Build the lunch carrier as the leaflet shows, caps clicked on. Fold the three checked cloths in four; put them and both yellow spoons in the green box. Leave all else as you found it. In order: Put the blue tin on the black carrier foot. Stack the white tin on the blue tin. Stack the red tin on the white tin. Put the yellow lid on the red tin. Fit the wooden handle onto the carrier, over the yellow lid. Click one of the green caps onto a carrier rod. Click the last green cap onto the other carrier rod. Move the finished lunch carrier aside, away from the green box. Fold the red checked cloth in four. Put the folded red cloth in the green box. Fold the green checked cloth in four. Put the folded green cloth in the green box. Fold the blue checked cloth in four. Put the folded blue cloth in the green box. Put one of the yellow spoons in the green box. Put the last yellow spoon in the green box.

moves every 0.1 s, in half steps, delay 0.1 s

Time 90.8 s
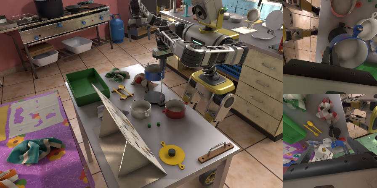C534 R495617573509591459598500522110e515606650 L527644526501600500410501456005e552594458

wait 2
L500506500
L500514500
L499526498
L499534498
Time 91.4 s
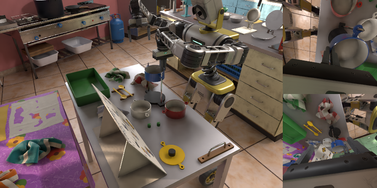C534 R495617573509591459598500522110e515606650 L527646526501600500410501456005e552595458

L500542500e497518499
L500546500e497516502
L500546500e497520499
L500546500e497522499
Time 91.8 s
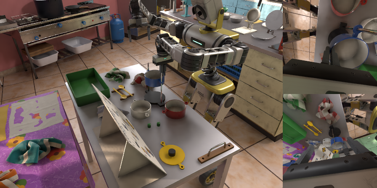C534 R495617573509591459598500522110e515606650 L527655526501600500410501456005e551599458

L500546500
L500546500
L500546500
L499546498
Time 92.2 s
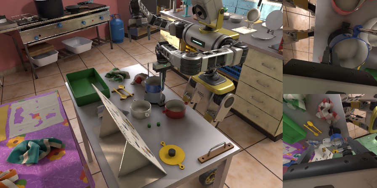C534 R495617573509591459598500522110e516606650 L527665526501600500410501456005e551604458

L499542498
L500538500
L500530500
L498518501
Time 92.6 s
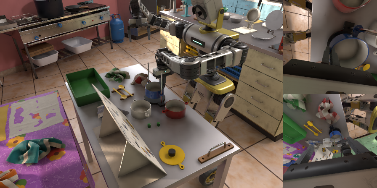C534 R495617573509591459598500522110e516606650 L527675525501600500410501456005e550610458

hold
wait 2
L500500500
hold
L499502498
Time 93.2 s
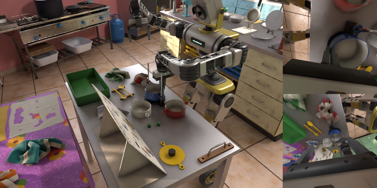C534 R495617573509591459598500522110e516606650 L527678526501600500410501456005e550611458

L499504498
L500506500
L500506500
L500506500
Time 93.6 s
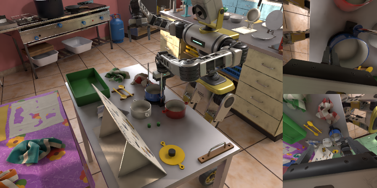C534 R495617573509591459598500522110e516606650 L527679526501600500410501456005e550612458

L500506500
L500506500
L500508500
L499508498
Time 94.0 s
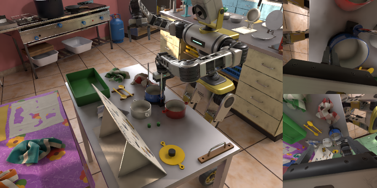C534 R495617573509591459598500522110e516606650 L527680526501600500410501456005e550613458

L500500500500500500500
hold
hold
hold
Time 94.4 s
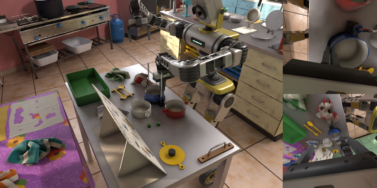C534 R495617573509591459598500522110e516606650 L527681526500600500410500456005e550613459

hold
hold
L500500500500500500512
hold
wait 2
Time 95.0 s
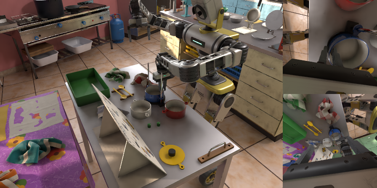C534 R495617573509591459598500522110e516606650 L527681526500600500410500456017e550613459

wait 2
L500486500
L500470500
L500446500
L500426500
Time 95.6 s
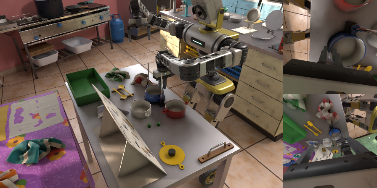C534 R495617573509591459598500522110e516606650 L527676526500600500410500456017e550611458

L500414500
L500408500
L499406498
L499406498e507446500
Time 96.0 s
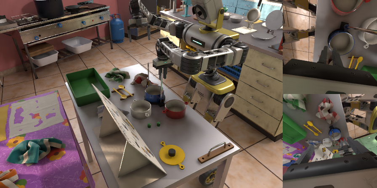C534 R495617573509591459598500522110e516606650 L527657526500600500410500456017e551602458

L500406500e508444505
L499408498
L493420488
L484436475
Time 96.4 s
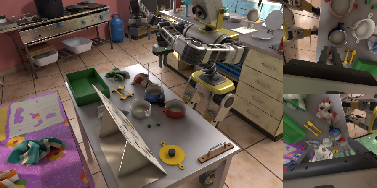C534 R495617573509591459598500522110e516606650 L527636525500600500410500456017e553591458

L471460454
L461480437
L453494425
L450500420500498500500
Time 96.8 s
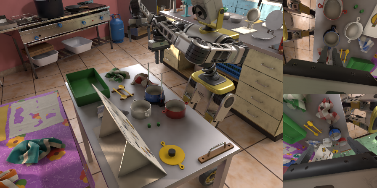C534 R495617573509591459598500522110e516606650 L520628514500600500410500456017e556588455

L450502420
L453504421e515506479
L460512433e513506483
L468524449e505510490
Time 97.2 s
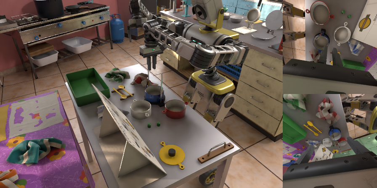C534 R495617573509591459598500522110e516606650 L509629497501600500411501455017e559591449

L481542469
L492556486
L498564497
L500566500
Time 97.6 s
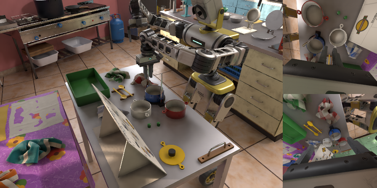C534 R495617573509591459598500522110e516606650 L505639491500600500411500455017e560595446

L501564502
L501558502
L501542502
L500528500
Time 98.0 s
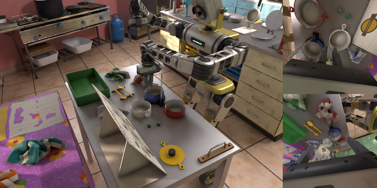C534 R495617573509591459598500522110e516606650 L506652491500600500411500455017e560603445

hold
L500502500
hold
hold
L500510500
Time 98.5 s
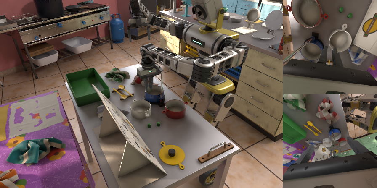C534 R495617573509591459598500522110e516606650 L506655491500600500411500455017e560604445

L503524501
L503542501e504516495
L503556501e501520497
L502564499500498500500
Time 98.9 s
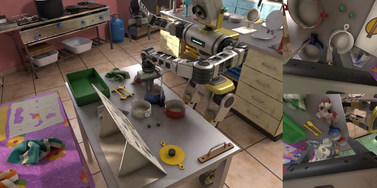C534 R495616573509591459598500522110e516606650 L506661492500600500411500455017e560607444

L503568501
L502564499
L503558501
L501548502
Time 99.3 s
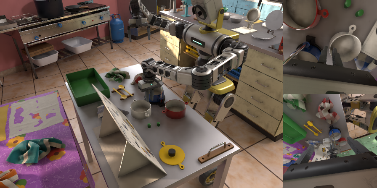C534 R495617573509591459598500522110e515606650 L507676492500600500411500454017e561614444

L500540500
L500528500
L500516500
L500506500
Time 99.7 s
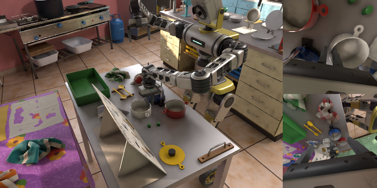C534 R495617573509591459598500522110e515606650 L507684492500600500411500455017e561618445

L500502500
hold
hold
L500500500500500500483
hold
